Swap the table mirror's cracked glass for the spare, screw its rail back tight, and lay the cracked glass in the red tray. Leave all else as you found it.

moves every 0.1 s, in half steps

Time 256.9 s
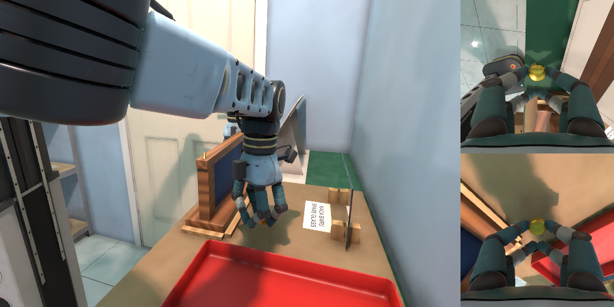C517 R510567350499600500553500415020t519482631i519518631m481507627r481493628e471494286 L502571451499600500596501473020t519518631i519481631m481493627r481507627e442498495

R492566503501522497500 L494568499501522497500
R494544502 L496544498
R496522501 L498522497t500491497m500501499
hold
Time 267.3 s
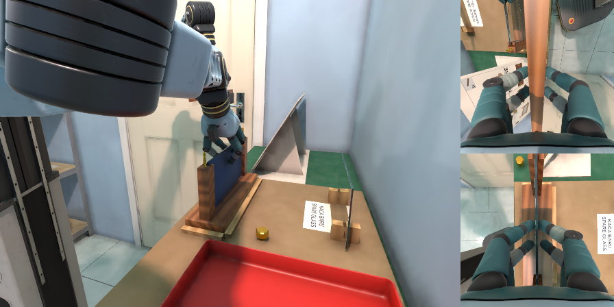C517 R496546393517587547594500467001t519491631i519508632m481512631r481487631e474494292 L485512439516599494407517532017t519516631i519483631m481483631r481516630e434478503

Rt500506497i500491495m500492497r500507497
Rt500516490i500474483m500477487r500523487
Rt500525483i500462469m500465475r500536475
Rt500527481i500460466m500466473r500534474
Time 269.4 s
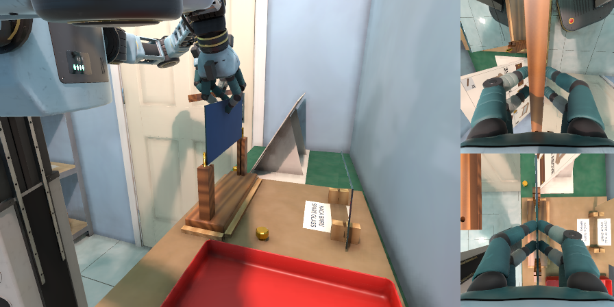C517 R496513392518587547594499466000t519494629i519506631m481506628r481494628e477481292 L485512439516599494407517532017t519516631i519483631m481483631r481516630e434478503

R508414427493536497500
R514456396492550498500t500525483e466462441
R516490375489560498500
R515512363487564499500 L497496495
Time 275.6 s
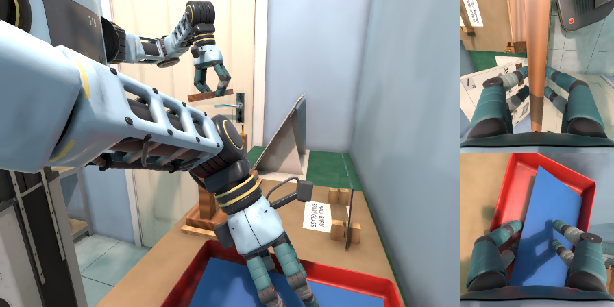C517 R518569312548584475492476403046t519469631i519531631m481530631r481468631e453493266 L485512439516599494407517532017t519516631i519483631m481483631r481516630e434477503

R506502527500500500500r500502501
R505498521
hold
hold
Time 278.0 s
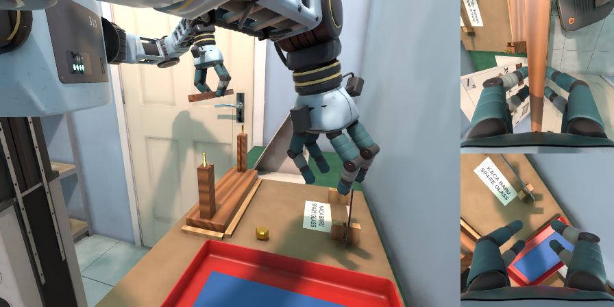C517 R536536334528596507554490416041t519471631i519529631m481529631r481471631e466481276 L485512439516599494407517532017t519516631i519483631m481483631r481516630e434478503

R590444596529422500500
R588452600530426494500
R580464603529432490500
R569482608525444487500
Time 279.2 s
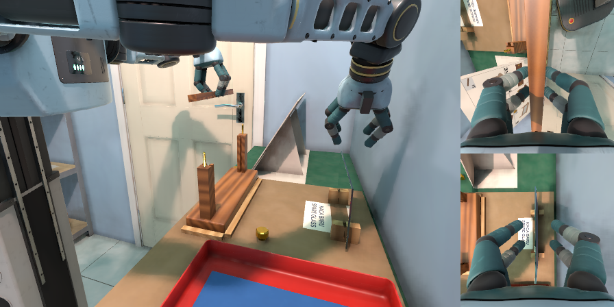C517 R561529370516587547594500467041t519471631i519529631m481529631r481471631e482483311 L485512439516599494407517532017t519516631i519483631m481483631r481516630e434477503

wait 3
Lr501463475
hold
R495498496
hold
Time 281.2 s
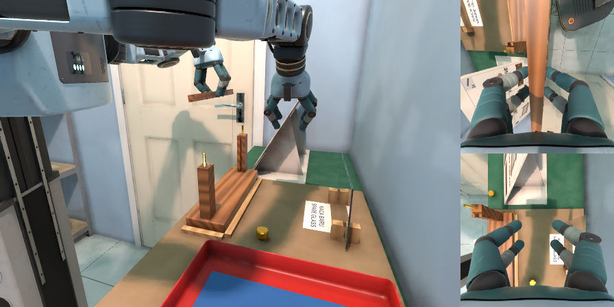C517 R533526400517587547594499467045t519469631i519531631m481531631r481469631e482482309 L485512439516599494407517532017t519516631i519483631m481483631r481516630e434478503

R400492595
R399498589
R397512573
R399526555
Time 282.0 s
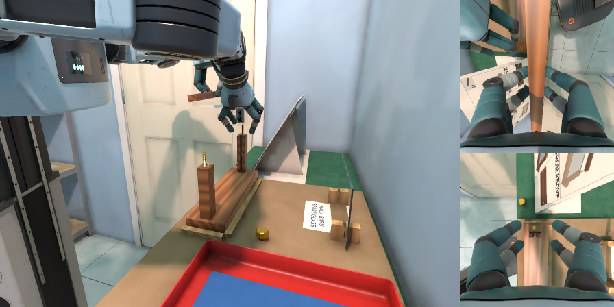C517 R506534420517587547594500467045t519469631i519531631m481531631r481469631e483485319 L485512439516599494407517532017t519516631i519483631m481483631r481516630e434478503

R494540499
hold
hold
R498500497
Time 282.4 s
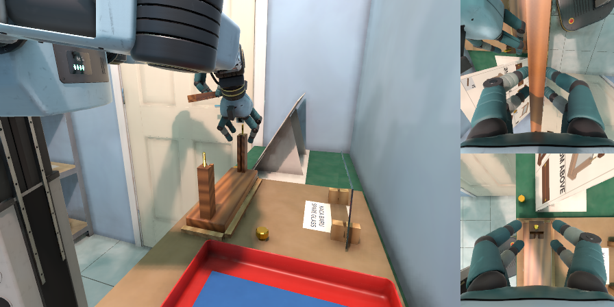C517 R506540421516587547594500467045t519469631i519531631m481531631r481469631e482487319 L485512439516599494407517532017t518516631i519483631m481483631r481516630e434478503

hold
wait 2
R499512498t500506500i500494500m500494500r500506500
R497524499t500512500i500488500m500488500r500512500
R496534498t500512500i500488500m500488500r500512500
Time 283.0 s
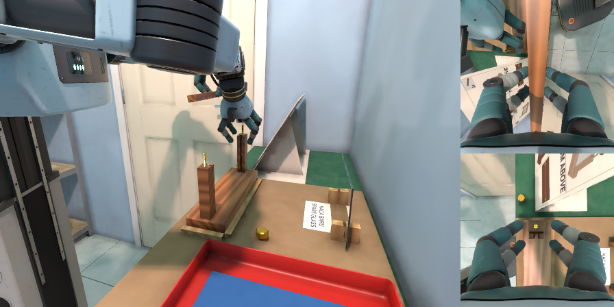C517 R506541421516587547594500467036t519474631i519526631m481526631r481474631e482488319 L485512439516599494407517532017t518516631i519483631m481483631r481516630e434478503

R496536498t500511500i500489500m500489500r500511500
R496532498t500504499i500493498m500493498r500507498
R498524497t500508497i500487495m500486495r500513495
R498516497t500513494i500479490m500480490r500519491
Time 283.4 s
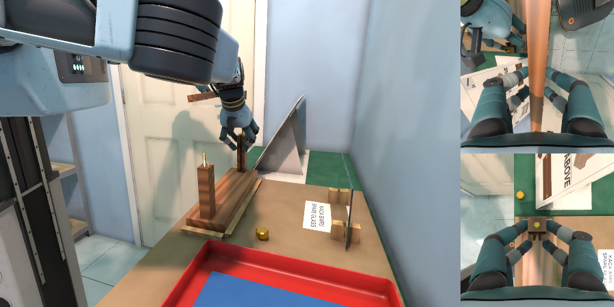C517 R505547421516587547594500467020t519482631i519518631m481515630r481485629e482491320 L485512439516599494407517532017t518516631i519483631m481483631r481516630e434478503

R498508497t500514494i500478490m500481491r500518491
Rt500516494i500477490m500486494r500514494
Rm500490496r500510496
hold
Rm500490495
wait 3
R497502495
R494502492
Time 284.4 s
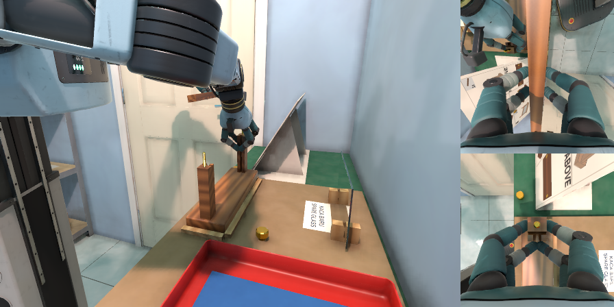C517 R505547421517586548594500467018t519483630i519517630m481505627r481494627e482491319 L485512439516599494407517532017t518516631i519483631m481483631r481516630e434478503

R493502490
R494502487
R493502486
hold
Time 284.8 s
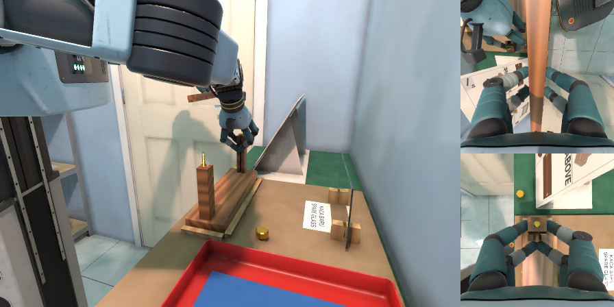C517 R505547420517586548594500467018t519483630i519517630m481505627r481494627e482491318 L485512439516599494407517532017t518516631i519483631m481483631r481516630e434478503

R494506492
R497504495
R497504495
R497504495
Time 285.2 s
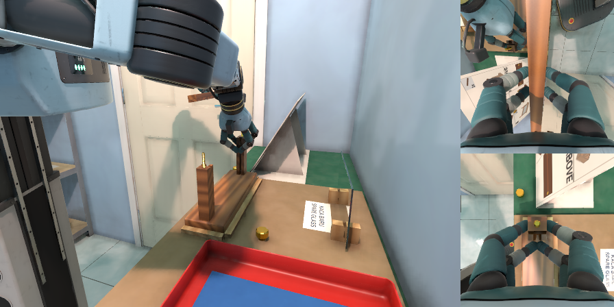C517 R505548420516587547594500467018t519483630i519517630m481505627r481494627e482491318 L485512439516599494407517532017t518516631i519483631m481483631r481516630e434478503

R498506497
R498508497
R499506498
R498506497
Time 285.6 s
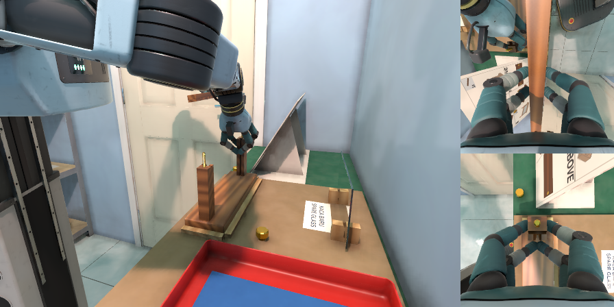C517 R505549420517587547594500467018t519483630i519517630m481505627r481494627e482492319 L485512439516599494407517532017t518516631i519483631m481483631r481516630e434477503

R499506498
R499508498
hold
hold
R499506498t500511496i501482493m500492496r500508496
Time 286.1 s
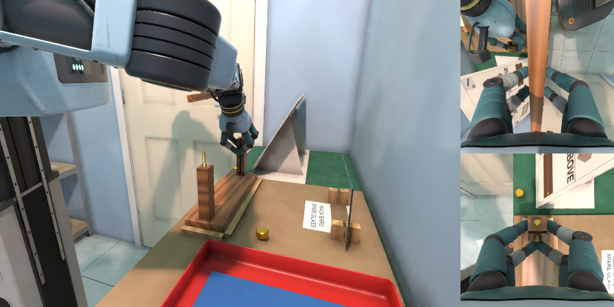C517 R505549420517586548594500467018t519483630i519517630m481505627r481494627e481492319 L485512439516599494407517532017t518516631i519483631m481483631r481516630e434478503

R499504498t500504499i500494498m500497499r500503499
R499502498t500499500i500501500m500501500r500499500
R499496498t500497500i500503500m500503500r500497500
R499472498t500495500i500505500m500505500r500495500
R499442498t500488500i500512500m500517502r500484502
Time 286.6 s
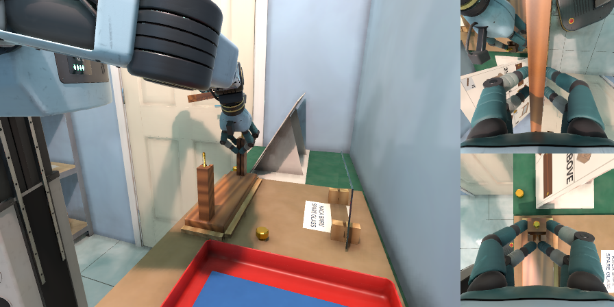C517 R505549420516587547594500467024t519480630i519520630m481508627r481491627e482492319 L485512439516599494407517532017t518516631i519483631m481483631r481516630e434478503

R498414497i500509500m500518503r500483503
R498400497t499494500m500516503r500484503
R504392492i500502500m500510502 Lt501476489i499537477r499463473
R516396481r500494501
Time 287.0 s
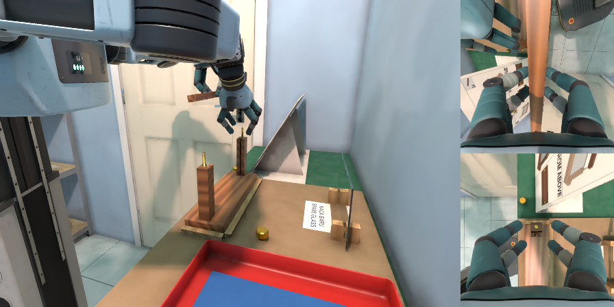C517 R506532420517587547594500467042t518471630i519529631m481526630r481473630e483485318 L485512439516599494407517532017t518516631i519483631m481483631r481516630e434478503

R545422457t500501501m500503501r500497501
R573454433
R595480413
R604494404m500501500
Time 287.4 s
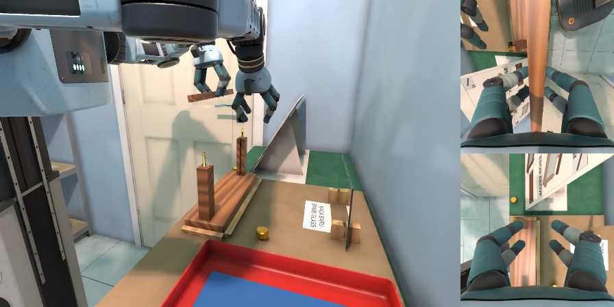C517 R515524411516587547594500467041t518471631i519529631m481528631r481471631e483481312 L485512439516599494407517532017t519516631i519483631m481483631r481516630e434478503

R607500402
R607500402
R606500403
R604502404
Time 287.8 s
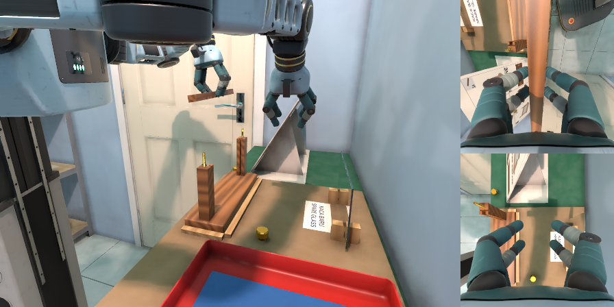C517 R536524393516587547595500467041t519471631i519529631m481529631r481471631e481482306 L485512439516599494407517532017t519516631i519483631m481483631r481516630e434478503

R601506407
R596512410
R590516416
R582520422
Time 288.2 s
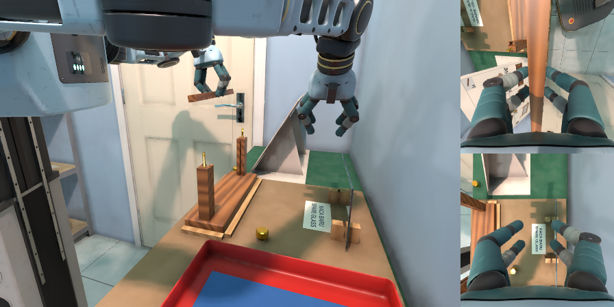C517 R552526379516587547595501467041t519471631i519529631m481529631r481471631e481483306 L485512439516599494407517532017t519516631i519483631m481483631r481516630e434478503

R570518432
R556516447
R532510466
hold
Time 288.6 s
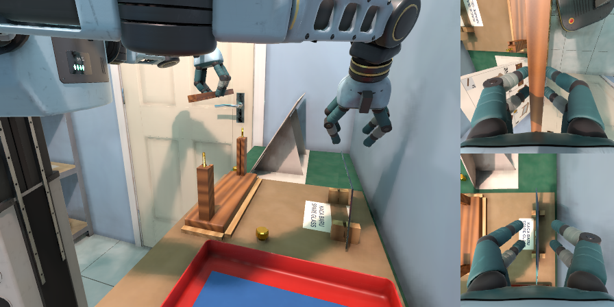C517 R561529370516587547594501467041t519471631i519529631m481529631r481471631e482483311 L485512439516599494407517532017t519516631i519483631m481483631r481516630e434477503

hold
hold
hold
R497524499t500506500i500496501m500495500r500505500
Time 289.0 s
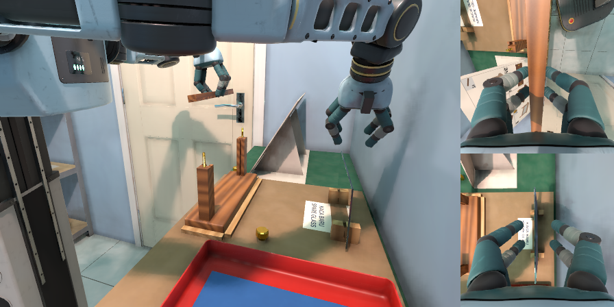C517 R561529370516587547594500467041t519471631i519529631m481529631r481471631e482483311 L485512439516599494407517532017t519516631i519483631m481483631r481516630e434477503

R497552499
R497576499t500506500i500496500m500495500r500505500
R497586499t500506500i500495500m500495500r500505500
R496584498502502499500t500506500i500494500m500495500r500505500
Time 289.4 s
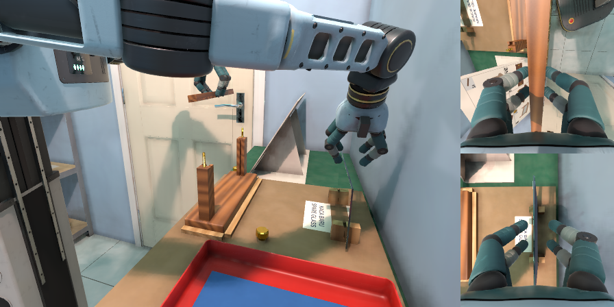C517 R561541370516587547594500467028t518479631i519524631m481523631r481477631e482488313 L485512439516599494407517532017t519516631i519483631m481483631r481516630e434478503

R494576499t500506500m500495500r500505500
R494560499t500506500i500495500m500495500r500505500
R494546499t500506500i500495500m500495500r500505500
R496530498t500506500i500495500m500495500r500505500
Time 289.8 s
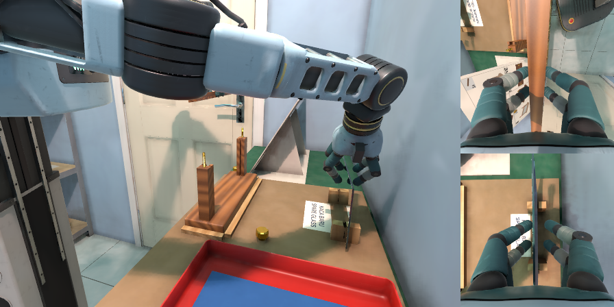C517 R561551370517586548594500466015t518487631i519518631m481518631r481483631e481493315 L485512439516599494407517532017t519516631i519483631m481483631r481516630e434477503

R496518498t500506500i500495500m500495500r500505500
Rt500506500i500495500m500495500r500505500
Rt500506500i500495500m500495500r500505500
Rt500501500i500495500m500495500r500505500 Lt500477490
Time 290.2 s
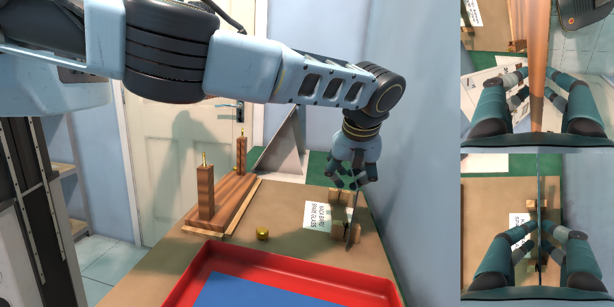C517 R561553370517586547594500466003t518494632i519513631m481512631r481488631e481494315 L485512439516599494407517532017t519516631i519483631m481483631r481516630e434477503

Ri500495500m500495500r500505500
Ri500495500m500495500r500505500
Ri500494500m500495500r500505500
Rt500502500i500496500m500499500r500503500
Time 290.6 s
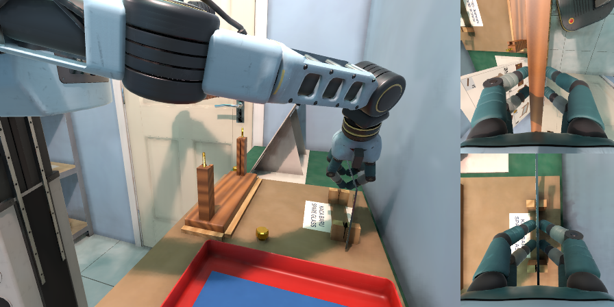C517 R561553370517586547594500466001t518491632i519508632m481508632r481492632e481494315 L485512439516599494407517532017t519516631i519483631m481483631r481516630e434477503

Rt500513493i500484491m500484491r500517491
Rt500524486i500469479m500469479r500532478
Rt500530479i500460465m500460466r500540465
Rt500528481i500461467r500539467
Rm500462468r500538467
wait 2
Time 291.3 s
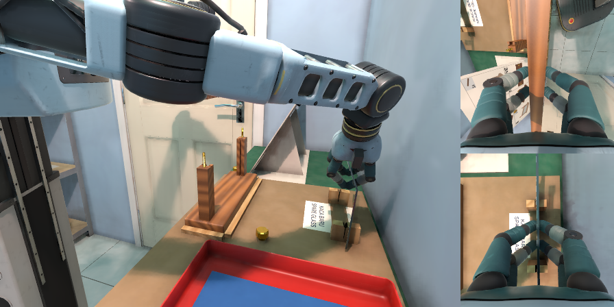C517 R561553370517586547594500466000t518495630i519507631m481507630r481494630e481494315 L485512439516599494407517532017t519516631i519483631m481483631r481516630e434477503

R496496498
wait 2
R496474498
R496452498
R495426496
R493412497
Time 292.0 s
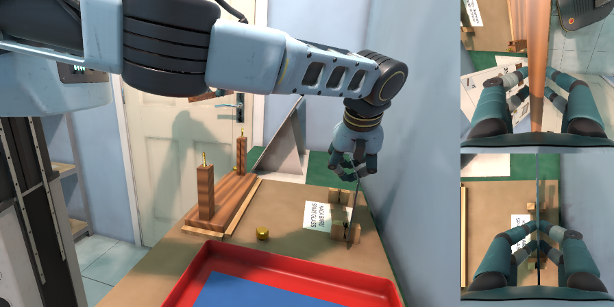C517 R561547370517586547594500466000t518495630i519507631m481507630r481494630e481492313 L485512439516599494407517532017t519516631i519483631m481483631r481516630e434477503

R494396499
R494384499
R485374503
R467374508
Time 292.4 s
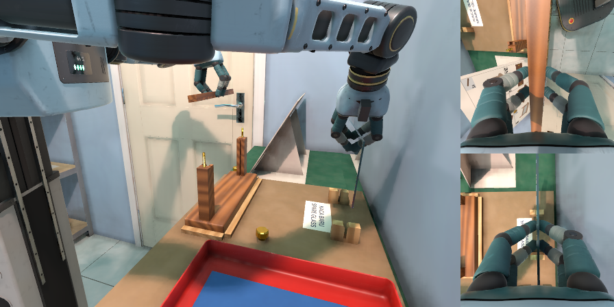C517 R561532370518586547594499466000t518495630i519507631m481507630r481494630e482484310 L485512439516599494407517532017t519516631i519483631m481483631r481516630e434477503

R435392518
R403414528
R378438535e481478430
R367450540e480476439
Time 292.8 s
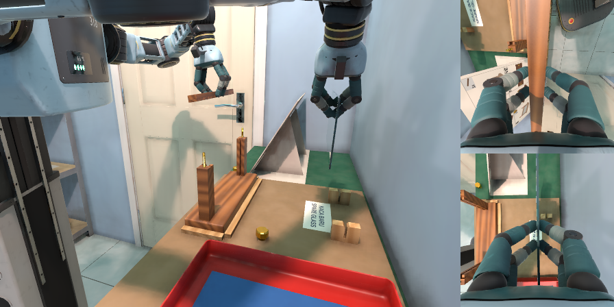C517 R548514375518586547594499466000t518495630i519507631m481507630r481494630e480479300 L485512439516599494407517532017t519516631i519483631m481483631r481516630e434477503

R362458543
R361460545
R361462545
R362464543
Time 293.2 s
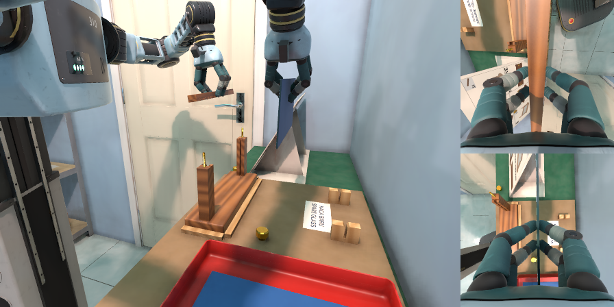C517 R526507382518586547594499466000t518495630i519507631m481507630r481494630e477475292 L485512439516599494407517532017t519516631i519483631m481483631r481516630e434478503

R364478542
R367496543t500526482i500461466
R378520538
R395540534
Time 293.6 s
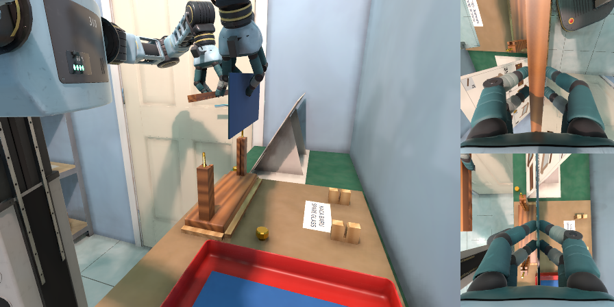C517 R505506390518586547594499466000t518495630i519507631m481507630r481494630e476473291 L485512439516599494407517532017t519516631i519483631m481483631r481516630e434478503

R425552522
R456554513
R481540504
hold
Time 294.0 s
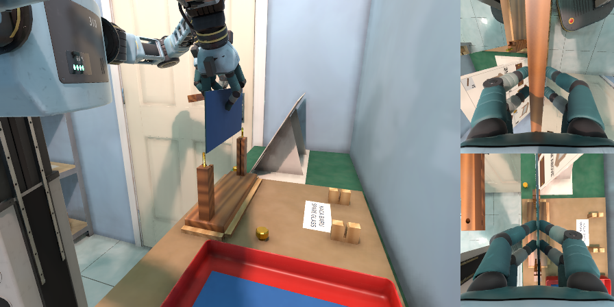C517 R495514393517586547594500466000t518495630i519507631m481507630r481494630e477476291 L485512439516599494407517532017t519516631i519483631m481483631r481516630e434478503

hold
hold
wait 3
R499498498
R499500498
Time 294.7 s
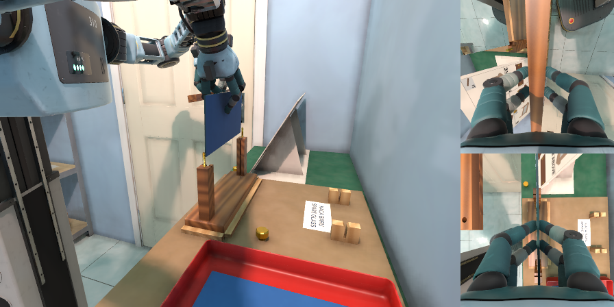C517 R495515393517586548594500466000t518495630i519507631m481507630r481494630e477476291 L485512439516599494407517532017t519516631i519483631m481483631r481516630e434478503

R499500498
hold
hold
R499504498499500498500
R497512499498500497500
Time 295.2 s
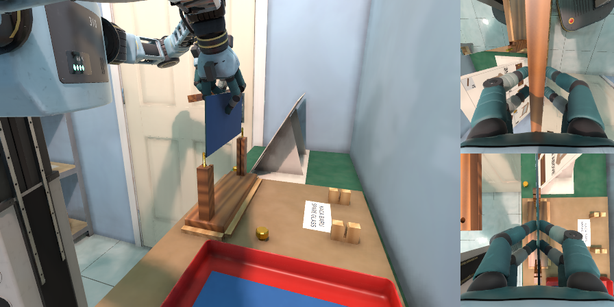C517 R496516393517586547594500466000t518495630i519507631m481507630r481494630e477477291 L485512439516599494407517532017t519516631i519483631m481483631r481516630e434478503

R497522499497500495500
R494528499
R496532498
R496538498
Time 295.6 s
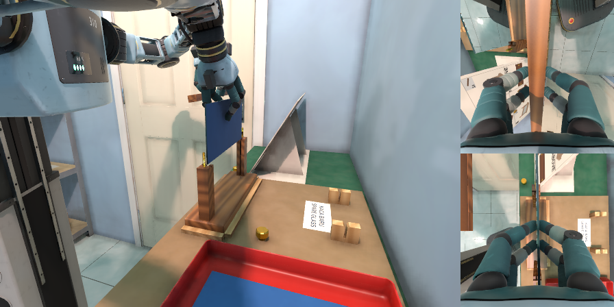C517 R495520393519587546594497466000t518495630i519507631m481507630r481494630e477478292 L485512439516599494407517532017t519516631i519483631m481483631r481516630e434478503

R498554497t500526484
R498570497
R498582497
R498588497e497536502
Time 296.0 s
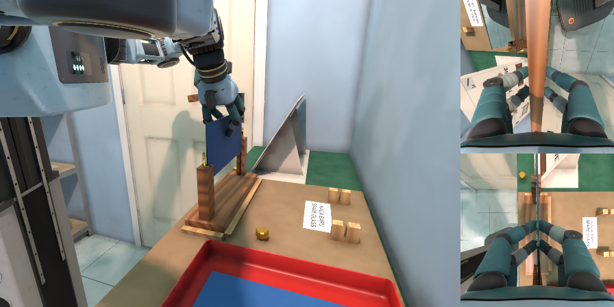C517 R496529393519587546594498466000t518495630i519507631m481507630r481494630e477483292 L485512439516599494407517532017t519516631i519483631m481483631r481516630e434478503

R496588498e497534507
R496582498
R496566498
R498548497
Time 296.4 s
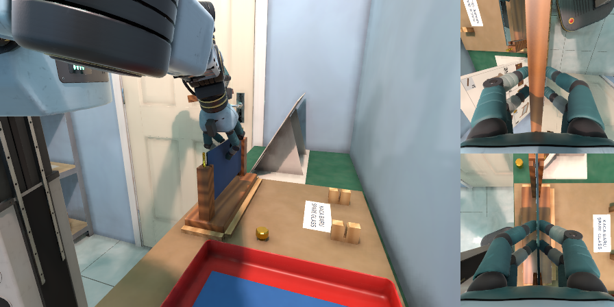C517 R495545393519587546594497466000t518495630i519507631m481507630r481494630e476489292 L485512439516599494407517532017t519516631i519483631m481483631r481516630e434477503

R498526497
hold
hold
hold
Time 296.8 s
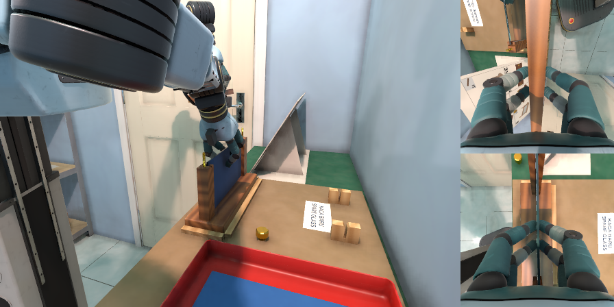C517 R496548393519587546594497466000t518494630i519507631m481507630r481494630e476491292 L485512439516599494407517532017t519516631i519483631m481483631r481516630e434477503

Rt500520488i500468476m500469478r500531477
Rt500507497i500488494m500488494r500512494
R497496499t500499500i500501500m500501500r500499500
R497490499t500497500i500503500m500503500r500497500
R497466499t500495500i500505500m500505500r500495500
R499438498498502501500t500482500i500517500m500517500r500483500
R502412492499516506500t500479500i500519500m500520500r500479500
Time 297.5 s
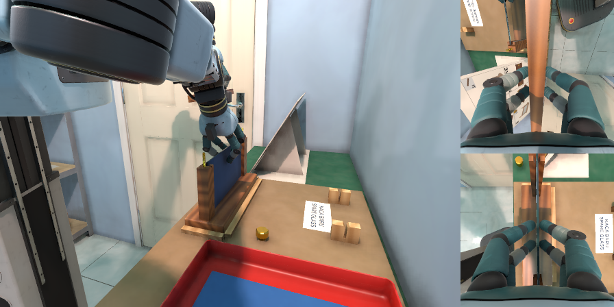C517 R495544393519587546594497466010t518487631i519513631m481513631r481488631e476489292 L485512439516599494407517532017t519516631i519483631m481483631r481516630e434477503

R506402484500534514500t500484500i500515500m500515500r500484500
R513420469502568528500t500493500
R521448456504598541500t500499500 L498500494
R527472447504620548500 L505506472501502502500
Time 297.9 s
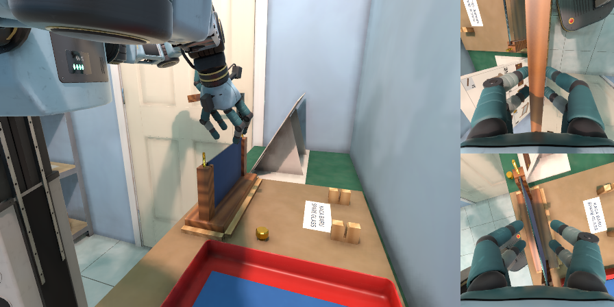C517 R497531389521589541579509439040t518472631i519528631m481528631r481472631e476483291 L485512439516599494407517532017t519516631i519483631m481483631r481516630e434477503

R529484444505630553500e498488494 L511514446502502506500
R531488442503634554500 L517522415503500508500
R532488441503634554500 L522526395504500509500
R530488441502636549500 L524530384504500509500
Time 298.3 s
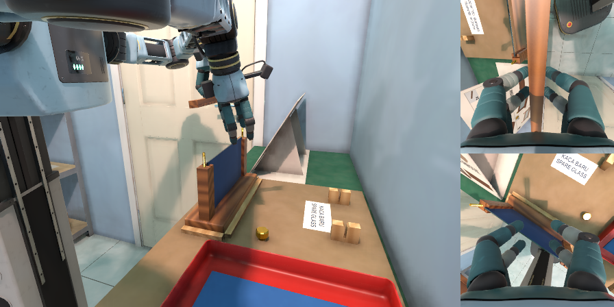C517 R503528380518594528511526404040t518472631i519528631m481528631r481472631e476482290 L488515428512599495406513533017t519516631i519483631m481483631r481516630e447479496

R530486441502636545500 L524530379505500511500
R528486442498640536500 L523532378503500512500
R529486444496640529500 L524532379502500511500e588506391
R528488445494642526500 L523534382502502511500
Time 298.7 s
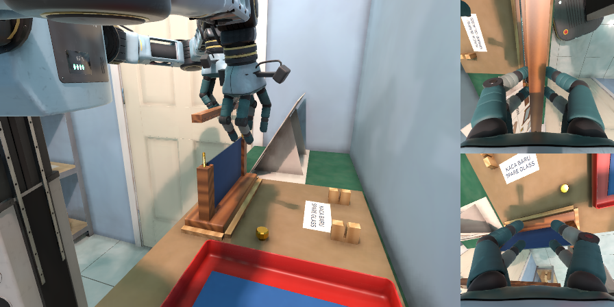C517 R508527370513598516434520428040t518472631i519528631m481528631r481472631e475481289 L492521408504600498406505533017t519516631i519483631m481483631r481516630e464482479

R529488444493640525500 L520536392503502508500
R529488446490636524500 L514542418502500506500
R526488450491628523500 L508546448
R521490459491608518500 L503536476498500501500
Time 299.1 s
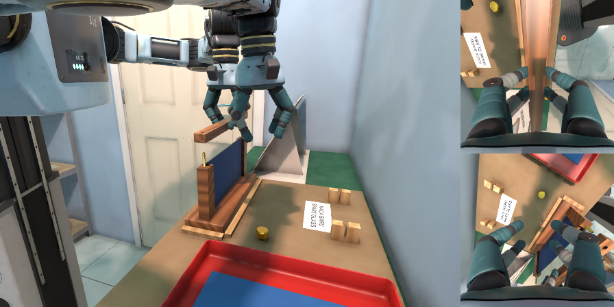C517 R512525362507600505401508487040t518472631i519528631m481528631r481472631e476479290 L495527394500600501406500533017t519516631i519483631m481483631r481516630e472484465

R516492470493584515500
R509494482496550508500
R503496491498524504500
hold
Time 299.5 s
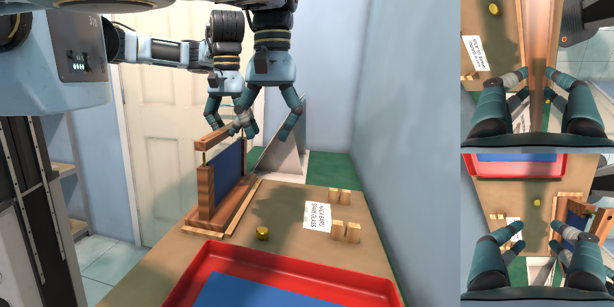C517 R515524356500600501405500533040t518472631i519528631m481528631r481472631e476479290 L495530392500600500406500534017t519516631i519483631m481483631r481516630e472485464

hold
hold
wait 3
R495498503 L498498504
hold
